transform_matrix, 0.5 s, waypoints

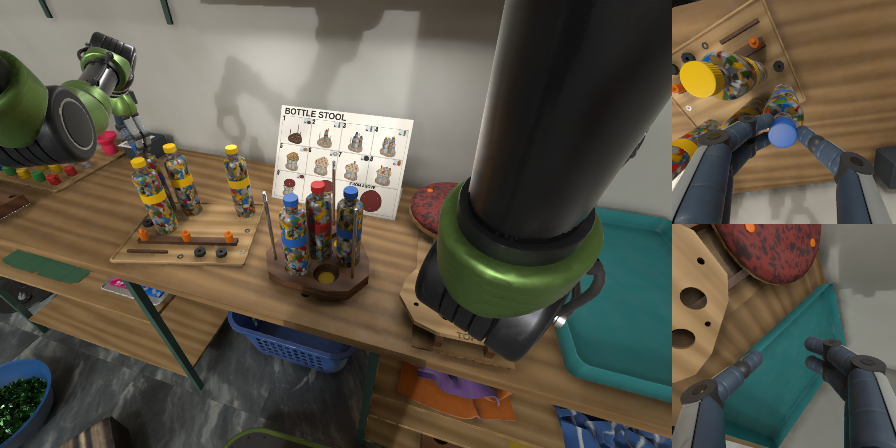R 530 -482 217, 52 -30 -80, 69 -40 60, 45, tips 0 -32 146, 12 30 147, -12 30 147. L 587 531 232, 0 0 -100, 32 95 0, 23, tips 0 21 146, 12 -19 147, -12 -20 147. Base. Camera -35 -180 604, 74 18 -64, 24 -97 0
right matrix: 0.497 0.692 0.524 0.530 0.868 -0.396 -0.300 -0.482 0.000 0.603 -0.798 0.217; gripper: 0.045; thumb: 0.000 -0.032 0.146; index: 0.012 0.030 0.147; middle: -0.012 0.030 0.147
left matrix: -0.947 0.321 0.000 0.587 0.321 0.947 -0.002 0.531 -0.001 -0.002 -1.000 0.232; gripper: 0.023; thumb: 0.000 0.021 0.146; index: 0.012 -0.019 0.147; middle: -0.012 -0.020 0.147
base: 0.000 0.000 0.000

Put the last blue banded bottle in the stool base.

right matrix: 0.497 0.693 0.523 0.530 0.868 -0.397 -0.299 -0.482 0.001 0.602 -0.798 0.217; gripper: 0.046; index: 0.012 0.031 0.147; middle: -0.012 0.031 0.147
left matrix: -0.947 0.321 0.002 0.587 0.321 0.947 -0.012 0.532 -0.006 -0.011 -1.000 0.249; gripper: 0.005; thumb: 0.000 -0.002 0.135; index: 0.012 -0.002 0.139; middle: -0.012 0.000 0.139
